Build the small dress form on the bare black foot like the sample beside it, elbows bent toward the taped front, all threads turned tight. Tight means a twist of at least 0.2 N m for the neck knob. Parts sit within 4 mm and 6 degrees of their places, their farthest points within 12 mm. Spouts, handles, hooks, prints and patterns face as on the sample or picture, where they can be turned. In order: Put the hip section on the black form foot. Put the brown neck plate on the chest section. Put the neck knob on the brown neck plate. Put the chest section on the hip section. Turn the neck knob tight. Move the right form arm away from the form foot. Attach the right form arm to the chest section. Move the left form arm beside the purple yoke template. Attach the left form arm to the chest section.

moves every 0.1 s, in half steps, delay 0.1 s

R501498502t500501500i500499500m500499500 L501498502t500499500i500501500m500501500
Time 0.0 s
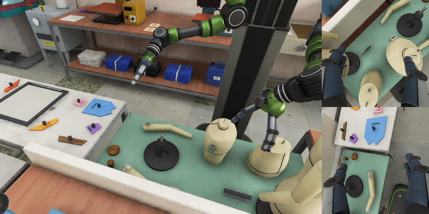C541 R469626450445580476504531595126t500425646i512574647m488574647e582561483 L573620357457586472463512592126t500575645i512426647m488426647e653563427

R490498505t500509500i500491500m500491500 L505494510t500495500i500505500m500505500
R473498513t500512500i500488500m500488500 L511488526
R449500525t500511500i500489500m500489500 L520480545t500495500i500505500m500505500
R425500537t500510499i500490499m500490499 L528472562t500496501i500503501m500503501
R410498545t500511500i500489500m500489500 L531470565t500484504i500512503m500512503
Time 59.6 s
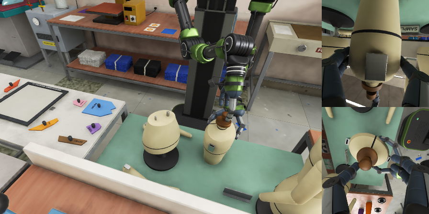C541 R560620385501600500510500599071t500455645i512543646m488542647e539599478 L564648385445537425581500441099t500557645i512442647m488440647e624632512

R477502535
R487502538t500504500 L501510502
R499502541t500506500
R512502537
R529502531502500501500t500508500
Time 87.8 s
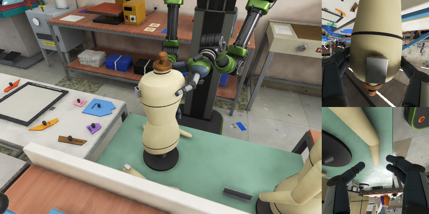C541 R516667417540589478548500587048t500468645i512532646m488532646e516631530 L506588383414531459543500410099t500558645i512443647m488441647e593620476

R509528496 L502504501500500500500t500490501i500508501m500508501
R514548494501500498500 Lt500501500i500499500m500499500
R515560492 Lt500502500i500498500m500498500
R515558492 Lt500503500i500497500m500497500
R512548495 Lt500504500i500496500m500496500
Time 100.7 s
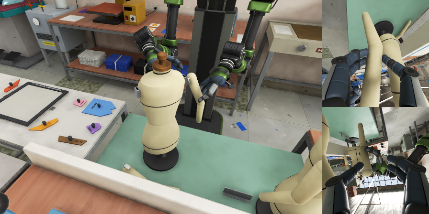C541 R516609435581543460549488587052t500465645i512534646m488534646e513631535 L540621407439577483495474403025t500521644i512478646m488478646e614631497

L472424452533528524500
L474428451532526526500
L472434452530524527500
L470444454529524529500
L468458458527522529500
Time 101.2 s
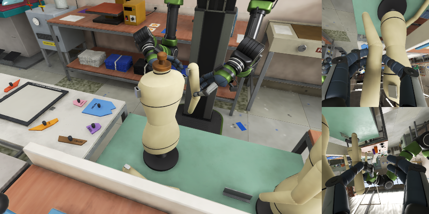C541 R516609435581543461549488587052t500465645i512534646m488534646e513631535 L533607398426566512479495402025t500521644i512478646m488478646e606623474

L466474465524520526500
L474486476517514520500
L483494487
R501498502 L493496496505502505500
hold
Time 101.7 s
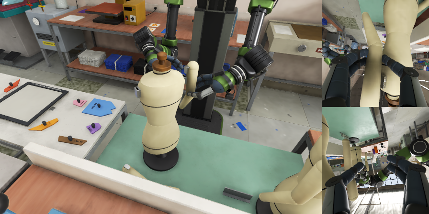C541 R516609434581543461548488587052t500465645i512534646m488534646e513631535 L527602392420552530468504405025t500521644i512478646m488478646e604617462

L501498502
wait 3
L502500501
R504500501
L504500501
hold
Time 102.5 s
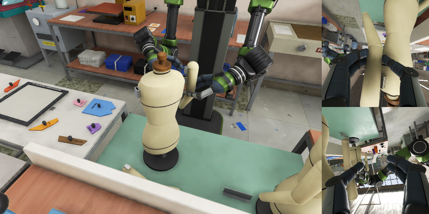C541 R517609434581543461548488587052t500465645i512534646m488534646e513631535 L527602392420552530468505405025t500521644i512478646m488478646e604617462

R501498502
hold
hold
L498498501
L494500500
L490500499
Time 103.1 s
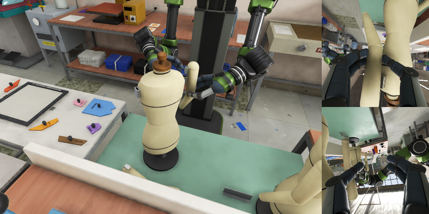C541 R517609435581543461548488587052t500465645i512534646m488534646e513631535 L527602392420552530468505405025t500521644i512478646m488478646e605617462

L492504500
L496508501
L499512502
L501512502
L501512502
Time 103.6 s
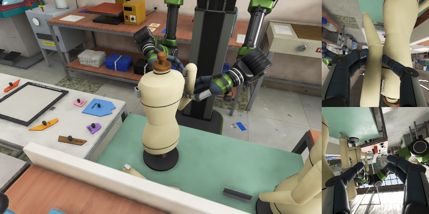C541 R517609435581543461548488587052t500465645i512534646m488534646e513631535 L526604392420552530468505405025t500521644i512478646m488478646e604617462

L501514502
L501514502t500472487i500527489
L501514502
L501514502
L498512501498500501500
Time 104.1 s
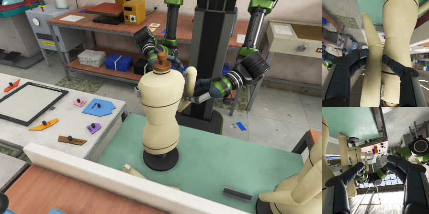C541 R517609435581543461548488587052t500465645i512534646m488534646e513631535 L526607392420552530468505405025t500521644i512479646m488478646e604617463

L494510498496500507500
L492506498493498510500
L494504498
hold
L499500502499500502500
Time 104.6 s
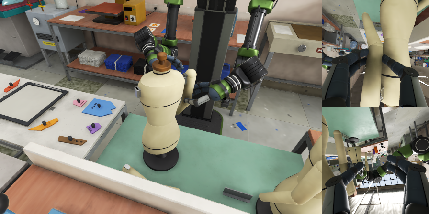C541 R517609435581543461548488587052t500465645i512534646m488534646e513631535 L525609391417549528469501405025t500521644i512479646m488478646e605619465

hold
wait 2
L501500502t500485494i500514495m500515495
L501502502t500501500i500501500m500501500
Lt500501500i500499500m500499500
L504498501t500502500i500497500m500497500
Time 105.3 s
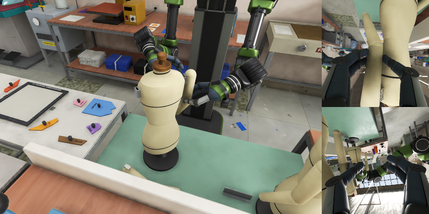C541 R517609435581543461548488587052t500465645i512534646m488534646e513631535 L525609391417549528468500405027t500522644i512478646m488478646e605619465

L519488499t500502500i500496500m500496500
L538472498t500508500i500491500m500492500
L564452510t500513500i500488500m500489500
L579436531500498500500t500511501
L570428562498496499500i500494500
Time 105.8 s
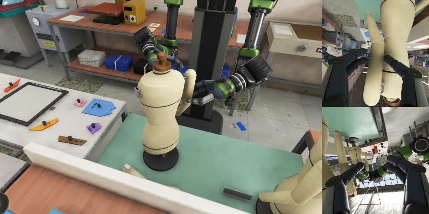C541 R517609434581543461548488587052t500465645i512534646m488534646e513631535 L529606391417549528468500405043t500530644i512470646m488470646e607619465

L548424588
L508424602
L476424607500500500500
L445430605
L430434601502502501500
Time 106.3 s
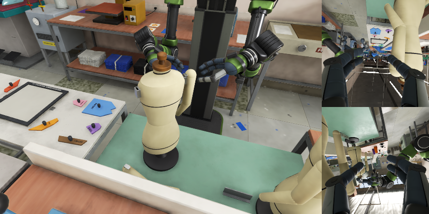C541 R517609435581543461548488587052t500465645i512534646m488534646e513631535 L537591407417549525471500404055t500537645i512464646m488464646e609622470

L418442591502504501500
L414446582
L423458565499504502500
L438468551
L462480531
